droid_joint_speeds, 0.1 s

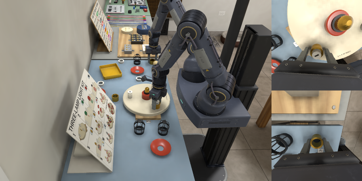R joints 17 32 -42 115 20 25 18, 280 -473 21, 0 0 -100, -100 -7 0, 41. L joints -28 38 -2 127 -36 28 26, 320 69 60, 0 0 -100, -56 -83 0, 58. Torso joints 524. Base. Camera 504 967 854, -6 -79 -61, -100 5 2

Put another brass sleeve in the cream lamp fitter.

[-0.09, -0.07, -0.09, 0.01, -0.06, 0.07, 0.05, 0.74, 0.01, -0.09, 0.04, 0.02, 0.04, 0.08, -0.03, 0.48, 0.002, 0.000, 0.000, 0.00]
